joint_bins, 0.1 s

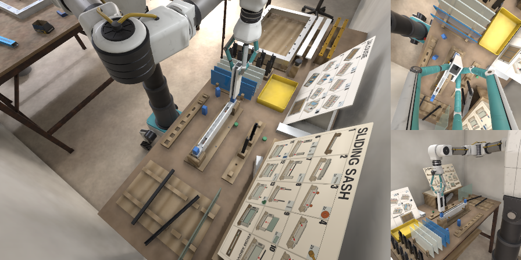R joints 82 27 -87 112 85 -91 89, 497 1 1077, -4 2 -100, 100 -7 -4, 19, tips 0 -23 199, 6 11 196, -6 11 195. Torso joints 527. Base. Camera 668 -545 1590, -31 40 -86, 86 51 -7

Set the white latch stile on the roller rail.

126 129 128 127 128 130 126 5 128 128 128 128 128 128 128 128 128 128 128 128 128
